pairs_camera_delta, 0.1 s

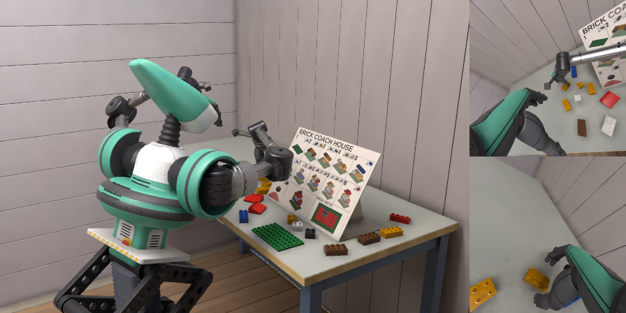R 115 47 1904, 2 95 30, 35 -29 89, 66, tips 15 7 124, 24 87 125, 7 88 125, -10 40 66, -22 39 60. L -99 -116 1704, 1 96 29, -68 22 -70, 96, tips 15 12 123, 21 -106 124, 4 -106 125, -13 -107 122, -28 -104 102. Base. Camera 1426, -1 -96 -30

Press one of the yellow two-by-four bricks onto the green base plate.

R: position x=+1 y=+0 z=+0 rotation rx=+0.1 ry=+0.0 rz=-0.1 grip=+1 thumb thumb_x=+0 thumb_y=+0 thumb_z=+0 index index_x=+0 index_y=+0 index_z=+0 middle middle_x=+0 middle_y=+0 middle_z=+0 ring ring_x=+0 ring_y=+0 ring_z=+1 little little_x=+0 little_y=+0 little_z=+0 | L: position x=+0 y=+0 z=+0 | base forward=+0 left=+0 turn_left=+0.0
